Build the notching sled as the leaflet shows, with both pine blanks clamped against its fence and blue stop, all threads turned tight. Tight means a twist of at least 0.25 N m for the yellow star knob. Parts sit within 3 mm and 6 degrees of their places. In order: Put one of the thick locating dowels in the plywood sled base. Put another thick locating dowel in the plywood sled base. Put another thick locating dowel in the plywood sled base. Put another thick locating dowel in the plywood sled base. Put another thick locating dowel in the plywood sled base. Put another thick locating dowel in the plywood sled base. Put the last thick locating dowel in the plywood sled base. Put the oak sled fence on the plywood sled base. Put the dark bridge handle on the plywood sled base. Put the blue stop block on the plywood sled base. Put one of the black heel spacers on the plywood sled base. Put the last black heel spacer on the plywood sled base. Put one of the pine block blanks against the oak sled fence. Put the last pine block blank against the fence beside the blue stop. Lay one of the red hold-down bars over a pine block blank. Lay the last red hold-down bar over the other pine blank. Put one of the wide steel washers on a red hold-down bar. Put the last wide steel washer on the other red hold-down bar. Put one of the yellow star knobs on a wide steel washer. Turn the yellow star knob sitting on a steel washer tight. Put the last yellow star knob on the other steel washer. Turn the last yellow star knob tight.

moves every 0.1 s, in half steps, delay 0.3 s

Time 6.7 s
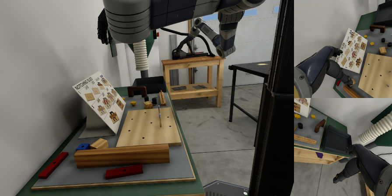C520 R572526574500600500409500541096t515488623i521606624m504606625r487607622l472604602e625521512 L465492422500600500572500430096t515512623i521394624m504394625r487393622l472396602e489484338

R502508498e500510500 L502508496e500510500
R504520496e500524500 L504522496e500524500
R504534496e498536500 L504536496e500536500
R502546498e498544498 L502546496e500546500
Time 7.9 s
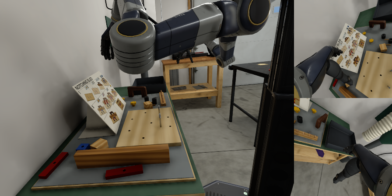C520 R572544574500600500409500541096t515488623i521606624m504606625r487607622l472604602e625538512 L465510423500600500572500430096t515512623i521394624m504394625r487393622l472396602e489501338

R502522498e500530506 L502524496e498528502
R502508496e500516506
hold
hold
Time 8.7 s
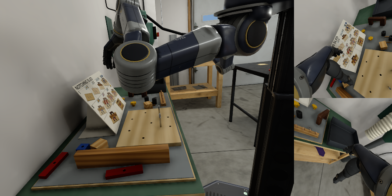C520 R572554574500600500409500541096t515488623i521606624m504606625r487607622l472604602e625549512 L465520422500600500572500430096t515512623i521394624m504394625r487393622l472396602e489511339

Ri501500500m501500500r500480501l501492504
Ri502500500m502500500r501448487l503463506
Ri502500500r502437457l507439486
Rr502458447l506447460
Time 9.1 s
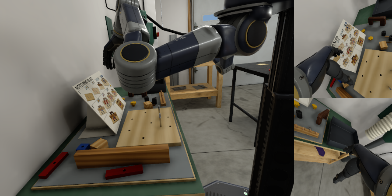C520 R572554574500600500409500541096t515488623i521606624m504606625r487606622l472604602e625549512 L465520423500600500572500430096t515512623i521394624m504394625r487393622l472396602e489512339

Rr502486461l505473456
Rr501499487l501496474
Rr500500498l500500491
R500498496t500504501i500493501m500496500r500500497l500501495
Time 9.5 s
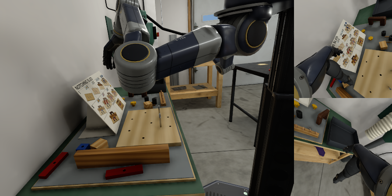C520 R572554574500600500409500541096t515488623i523605624m506606625r489540583l478543590e625549512 L465520423500600500572500430096t515512623i521394624m504394625r487393622l472396602e489512339

R496500490500496500500t500512501i500485501m500488500
R488504480500492500500i501486501m500488500
R478510466500488500500t500513500i501489500m500488500l500500499
R468514452500482502500t500512500i500489500m500488500
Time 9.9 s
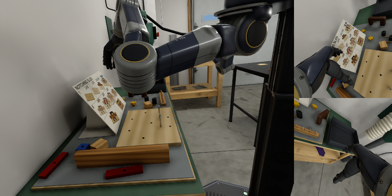C520 R572554574500600500409500541096t515489623i523604625m506606625r490540569l479539562e625549512 L465520423500600500572500430096t515512623i521394624m504394625r487393622l472396602e489512339

R461518440500476502500t500513500i500489500m501488500
R455520432502472502500t500513500i500489500m501488500
R451520428502470502500t500512500i500488500m500488500
R451520428500470502500t500510500i500488500m500488500e486520480
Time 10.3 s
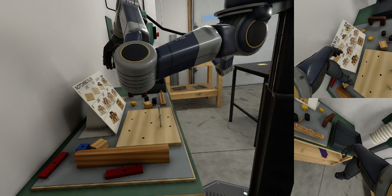C520 R567556567500600500405500532068t515505624i524586626m506590625r490540566l479539560e623552510 L465520423500600500572500430096t515512623i521394624m504394625r487393622l472396602e489512339

R453522428498472502500t500509500i500494500m500488500e488516482
R453522428500472502500t500509500i500494500m500495500
R453522428500470502500t500503500m500495500
R453522430500470502500t500503500m500497500
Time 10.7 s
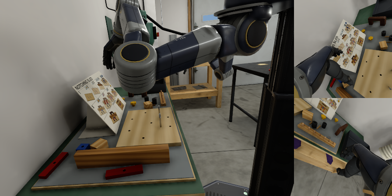C520 R555562550498600500400498507035t515521624i524569626m506572625r490540566l479539560e619558504 L465520422500600500572500430096t515512623i521394624m504394625r487393622l472396602e489511339

R453522430498472502500t500502499i500497499m500497499
R453520430498472502500t501509498i499495498m500495498r500501498l500500498
R453522428500472502500t500501500i500499500m500499500r500501500l501500500
R453522430500472502500t500504500i500498500m500497500r500500499l501500499e482506494
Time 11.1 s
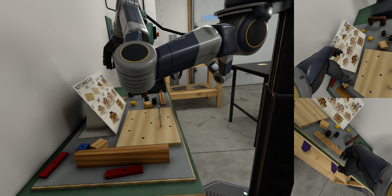C520 R545566536497600500401497487025t515526624i524565626m506566626r490540566l479539560e616562501 L465520422500600500572500430096t515512623i521394624m504394625r487393622l472396602e489512339

R453522430500470502500t500507498i500497499m500496499r500500497l501500497e482504500
R451522430500470502500t500498500i500502500m500502500r500500501l500500501e478504500
R451522428498472502500
R453520430498472502500t499494502r500500502l500500502
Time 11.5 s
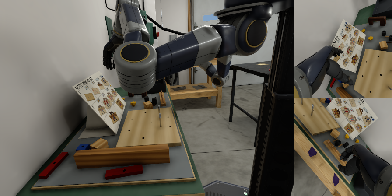C520 R534572520497600499406496466018t515530624i524563625m506563625r490540565l479539559e612564498 L465520422500600500572500430096t515512623i521394624m504394625r487393622l472396602e489512339

R457522434498472502500m500501501
R459524438500474502500
R466526450500480502500
R478524464500486502500
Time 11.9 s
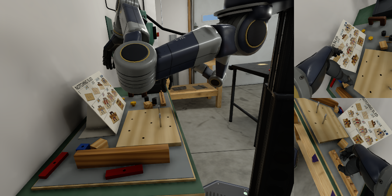C520 R523577505496600497416495446020t515529624i524564625m507565625r490540566l479539560e606565498 L465520422500600500572500430096t515512623i521394624m504394625r487393622l472396602e489512339

R488518480498492502500
R496514492
hold
hold
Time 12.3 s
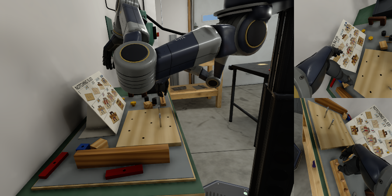C520 R515582493496600496426495433021t515529625i524565625m507565626r490540566l479539560e601565497 L465520422500600500572500430096t515512623i521394624m504394625r487393622l472396602e489512339

hold
hold
hold
R502498498
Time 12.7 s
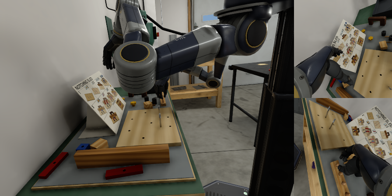C520 R514584492495600496427494432021t515529625i524565625m507565626r490540566l479539560e601566497 L465520422500600500572500430096t515512623i521394624m504394625r487393622l472396602e489512339

R504498498
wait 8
R502504500
R500510502
R500520502502500500500
R500526502t500503500i500497501m500497500
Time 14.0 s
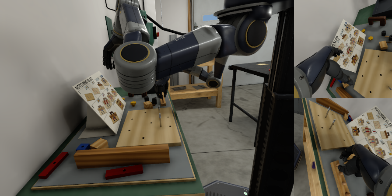C520 R515584492495600496427494432021t515529625i524565625m507565626r490540566l479539560e601566496 L465520422500600500572500430096t515512623i521394624m504394625r487393622l472396602e489512339

R502524502t501505499i500499500m500498499
R502518500t500504500i500498500m500496500e504500500
Rt500505500i500494500m500495500
R502500500i500495500
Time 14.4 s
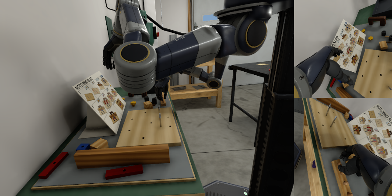C520 R514588493496600496427494432020t515529625i524564625m507564626r490540566l479539560e601567495 L465520422500600500572500430096t515512623i521394624m504394625r487393622l472396602e489512339

Rt500504500i500494500m500495500
Rt500505500i500494500m500495500
Ri500495500m500495500
Rt500500499i500494500m500494500
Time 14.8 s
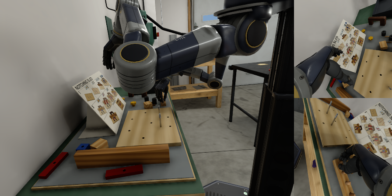C520 R514591493496600496427494432009t515535624i524559626m507559625r490540566l479539560e602567495 L465520422500600500572500430096t515512623i521394624m504394625r487393622l472396602e489512339

Rt500505498i499498498m500498498l500500499
R502498500t501506497i499498498r500500497l500500498
R502492500t501509498i499498498m499498498l500500497
R502482500r500500497
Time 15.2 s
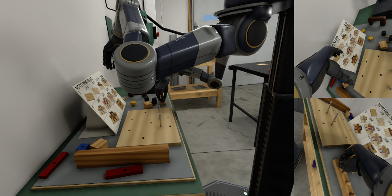C520 R514591493495600496427494432003t515537625i524554626m507554626r490540566l479539560e602567495 L465520422500600500572500430096t515512623i521394624m504394625r487393622l472396602e489512339

R502466498t500506499i499496499r500500497l501500498
R500456494
R490452482i499495499r500501498l500501498
R478456464
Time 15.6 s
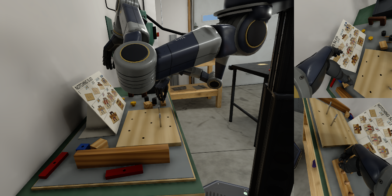C520 R514589493495600496427494432001t515539624i524555625m506554625r490540563l479539557e602567495 L465520422500600500572500430096t515512623i521394624m504394625r487393622l472396602e489512339

R465468438
R451482416
R439492399e444486505
R435498391
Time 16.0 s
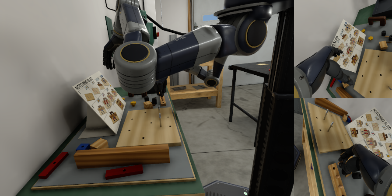C520 R512579489495600496427494432000t515538624i524554626m506554625r491541560l479540555e598564499 L465520422500600500572500430096t515512623i521394624m504394625r487393622l472396602e489512339

R433500389
R433500387
R433500387
R433500389
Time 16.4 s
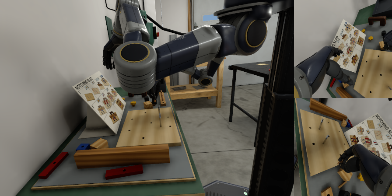C520 R499577468496600497427495432000t515538624i524554626m506554625r491541560l479540554e586561500 L465520422500600500572500430096t515512623i521394624m504394625r487393622l472396602e489511339

R433500389e412466467
R433500389e414462459
R437508397e425466447
R443516407e439470441
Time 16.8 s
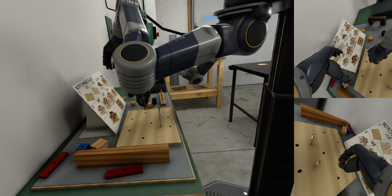C520 R483577443496600497427495432000t515538624i524554626m506554625r491541560l479540554e567556495 L465520422500600500572500430096t515512623i521394624m504394625r487393622l472396602e489511339

R457526432
R472532456
R486528480
R498520496
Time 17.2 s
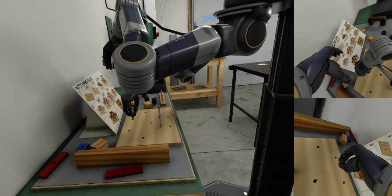C520 R469579419497600497427495432000t515538624i524554626m506554625r491541560l479540554e550548484 L464520422500600500572500430096t515512623i521394624m504394625r487393622l472396602e489511339

R502510502
hold
hold
hold
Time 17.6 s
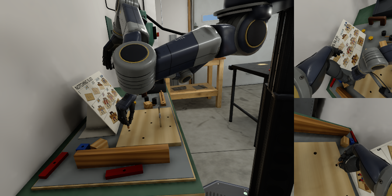C520 R465585413496600497427495432000t515538624i524554626m506554625r491541560l479540554e547547479 L465520422500600500572500430096t515512623i521394624m504394625r487393622l472396602e489511339

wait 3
R504500500
hold
R504506504496500498500
R504512508492500498500
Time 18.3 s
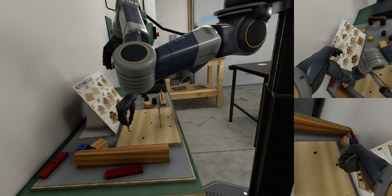C520 R465585413495600497427494432000t515538624i524554626m506554625r491541560l479540554e547548479 L465520422500600500572500430096t515512623i521394624m504394625r487393622l472396602e489512338

R502512508492500500500
R502508504496500500500
R504506502
R504506500
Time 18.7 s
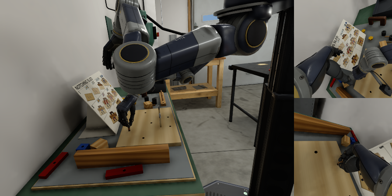C520 R465588414497600493427493432000t515538624i524554626m506554625r491541560l479540554e548549479 L465520422500600500572500430096t515512623i521394624m504394625r487393622l472396602e489512338

hold
hold
R502500502
hold
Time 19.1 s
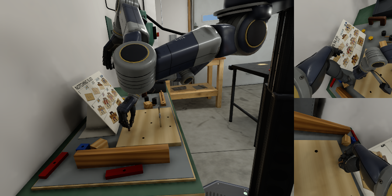C520 R465589414497600492427492432000t515538624i524554626m506554625r491541560l479540554e549550479 L465520422500600500572500430096t515512623i521394624m504394625r487393622l472396602e489511338

hold
R504504500
R504512500t501505499i499497499
R502510500t500502500i500499500m500499500
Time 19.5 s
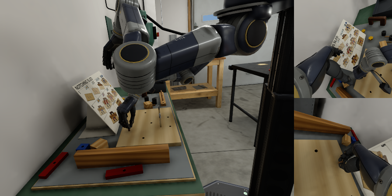C520 R465590414497600492427492432000t515538624i524554626m506554625r491541560l479540554e549550479 L465520422500600500572500430096t515512623i521394624m504394625r487393622l472396602e489512338

Rt500499500i500501500m500501500
Rt500498500i500502500m500502500
R504498502t500497500i500503500m500504500
Rt500496500i500504500m500505500
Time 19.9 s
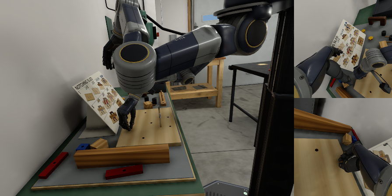C520 R465592414497600492427492432001t515538625i524554626m506554625r491541560l479540554e549550478 L465520422500600500572500430096t515512623i521394624m504394625r487393622l472396602e489512338

Rt500493500i500509500m500508500r500500502l500500502
Rt500495499i500507499r500500503l500499503
Rr499501503
Rt500499500r500500502l501499503
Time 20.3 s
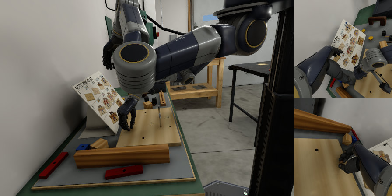C520 R465591414497600492427492432009t515534625i524558626m506559625r491541560l479540555e549550478 L465520422500600500572500430096t515512623i521394624m504394625r487393622l472396602e489512338

Rr500500502l500500502
R502492500
R502484500r500500502l500500501
R506472506r500499501
R510462514t500499500i499501500m501501500
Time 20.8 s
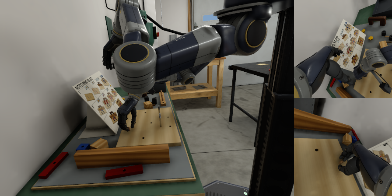C520 R465591414497600492427492432019t515530624i524564625m506564625r490541564l479539559e549550478 L465520422500600500572500430096t515512623i521394624m504394625r487393622l472396602e489512338

R522462534
R533468556502500500500e524506542
R547480580e543516552
R559490599e563526553
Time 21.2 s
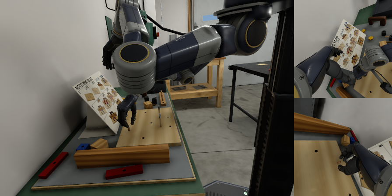C520 R466586415497600492427492432019t515530625i524564625m506564625r490540566l479539560e549550480 L465520422500600500572500430096t515512623i521394624m504394625r487393622l472396602e489512338

R565496607
R565498611502498500500
R565500613
R565500611502500498500
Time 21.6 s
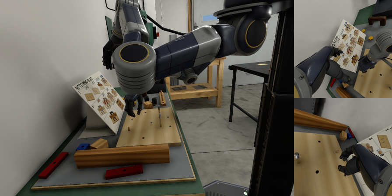C520 R475581432496600493427492432021t515529625i523565625m507565625r490540566l479539560e560554491 L465520422500600500572500430096t515512623i521394624m504394625r487393622l472396602e489511339

R565500611e570514523
R567498613502500498500e566508521
R567498613e560506515
R565500611502498500500e552504513
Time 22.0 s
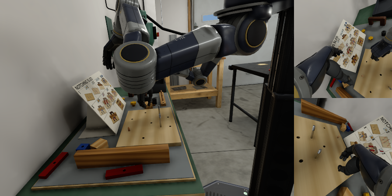C520 R489581457495600494427492432021t515529625i523565625m507565625r490540566l479539560e578560497 L465520422500600500572500430096t515512623i521394624m504394625r487393622l472396602e489512338

R561502609
R559504603502500498500
R549508582502500498500
R535512560
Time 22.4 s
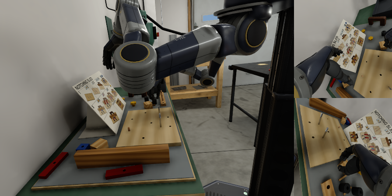C520 R503581482495600495427493432021t515529625i523565625m507565625r490540566l479539560e592563500 L465520422500600500572500430096t515512623i521394624m504394625r487393622l472396602e489512338

R522514536
R510512516
hold
R502502498
